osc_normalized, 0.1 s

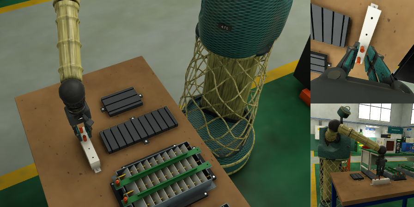R 838 -316 99, 0 0 -100, 81 -58 0, 25. Base. Camera 1397 291 1166, -58 -30 -76, -46 89 0

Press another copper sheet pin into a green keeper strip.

[0.000, 0.000, 0.000, 0.000, 0.000, 0.000, 0.55, 0.000, 0.000, 0.000]
